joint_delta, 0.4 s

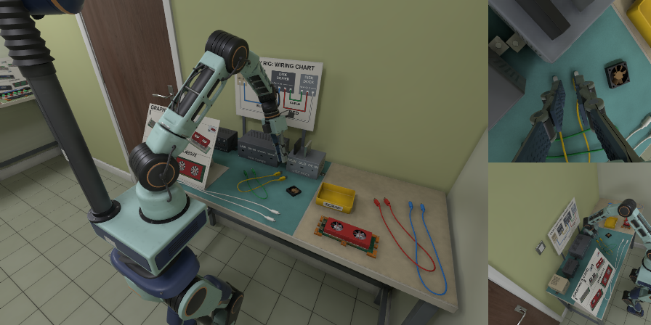R joints 22 41 22 92 -40 58 46, 550 -154 944, -6 -32 -94, -44 -84 31, 17. Torso joints 382. Base. Camera -301 -499 1527, 70 45 -56, 53 -85 -2

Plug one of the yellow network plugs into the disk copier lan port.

R494510488480510515529500 B500500500
